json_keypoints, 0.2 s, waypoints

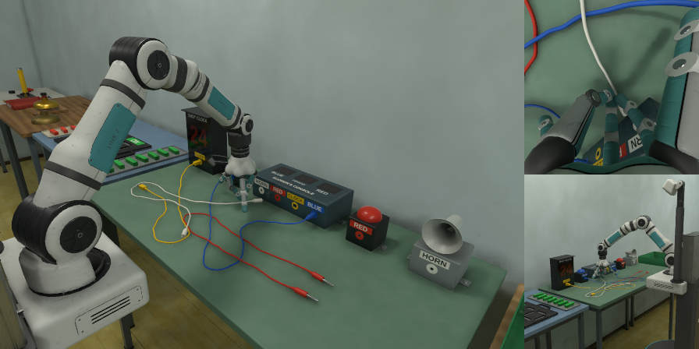R 635 133 34, 3 -1 -100, 94 -34 3, 2, tips 0 -7 148, 113 -37 129, 8 10 148, -4 5 150, -110 -36 132. Base. Camera -67 -647 582, 65 64 -41, 70 -71 2
{"arm": {"points": [631.6, 134.3, 154.2, 624.8, 136.6, 33.9, 645.3, 129.2, 34.6], "thumb": [0.0, -6.9, 147.8], "index": [112.7, -36.6, 129.3], "middle": [8.2, 10.4, 147.7], "ring": [-4.4, 5.0, 150.4], "little": [-109.7, -35.6, 132.1]}, "base": [0.0, 0.0, 0.000]}

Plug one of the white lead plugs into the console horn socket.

{"arm": {"points": [633.1, 136.3, 146.3, 623.8, 139.7, 26.3, 642.0, 131.3, 26.3], "thumb": [0.0, -4.3, 146.4], "index": [113.0, -36.7, 129.0], "middle": [3.7, 4.9, 147.6], "ring": [-1.9, 2.7, 148.8], "little": [-112.4, -36.5, 129.4]}, "base": [0.0, 0.1, 0.000]}
